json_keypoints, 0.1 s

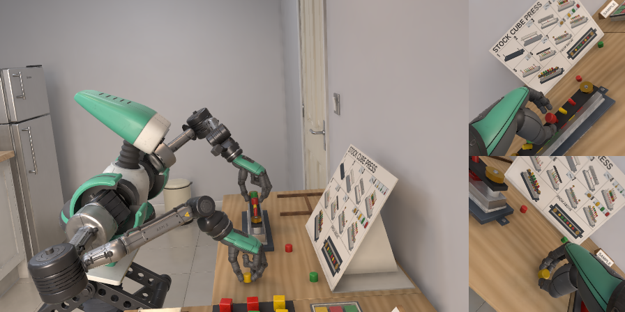R 451 -313 19, 0 0 -100, 98 18 0, 13, tips 14 30 125, 25 57 126, 6 59 125, -10 40 59, -21 40 53. L 482 3 120, 0 -1 -100, -98 21 0, 29, tips 14 -25 125, 24 -69 126, 6 -69 125, -10 -42 57, -22 -40 53. Base. Camera 468 -1352 544, -3 98 -21, 100 1 -7
{"right": {"points": [451.4, -312.6, 139.2, 435.2, -315.8, 19.2, 467.8, -309.9, 19.2], "thumb": [13.8, 30.0, 124.6], "index": [24.7, 57.4, 126.1], "middle": [6.1, 58.7, 124.9], "ring": [-9.5, 40.2, 59.0], "little": [-21.3, 40.2, 53.5]}, "left": {"points": [482.4, 3.4, 239.9, 458.4, 7.8, 119.9, 506.3, -2.3, 119.9], "thumb": [14.4, -24.6, 124.7], "index": [23.8, -68.5, 125.6], "middle": [6.3, -68.8, 125.0], "ring": [-9.7, -42.2, 57.4], "little": [-21.6, -39.9, 53.0]}, "base": [0.0, 0.0, 0.000]}

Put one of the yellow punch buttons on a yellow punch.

{"right": {"points": [451.7, -308.4, 167.6, 442.1, -310.6, 47.6, 461.8, -307.0, 47.6], "thumb": [16.2, 41.4, 121.7], "index": [22.7, 49.4, 124.1], "middle": [5.9, 55.8, 124.0], "ring": [-9.5, 41.2, 57.1], "little": [-21.3, 41.1, 51.5]}, "left": {"points": [483.3, 3.4, 250.9, 458.0, 8.1, 130.9, 508.5, -2.6, 130.9], "thumb": [14.5, -23.9, 124.7], "index": [23.8, -69.3, 125.6], "middle": [6.3, -69.3, 125.0], "ring": [-9.7, -41.1, 63.2], "little": [-21.0, -39.3, 56.2]}}
